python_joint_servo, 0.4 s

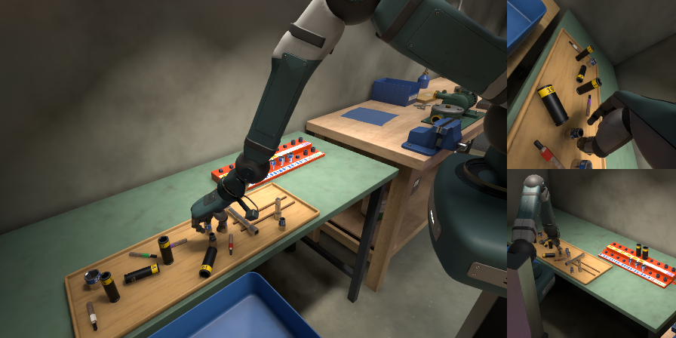R joints -14 51 108 -18 -25, 617 139 66, 15 -23 -96, 83 56 0, 15, tips 15 26 124, 16 69 125, 6 43 74. Torso joints 758. Base. Camera 239 556 554, 44 -75 -49, -87 -49 -3
arm.servo_j([-0.247, 0.883, 1.885, -0.320, -0.440])
arm.gripper.move(0.015)
arm.move_thumb(0.015, 0.026, 0.124)
arm.move_index(0.016, 0.069, 0.125)
arm.move_middle(0.006, 0.043, 0.074)
torso.move(0.758)
base.move(0.000, 0.000, 0.000)

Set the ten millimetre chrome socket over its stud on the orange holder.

arm.servo_j([-0.247, 0.927, 1.867, -0.345, -0.440])
arm.gripper.move(0.011)
arm.move_thumb(0.015, 0.028, 0.124)
arm.move_index(0.016, 0.068, 0.125)
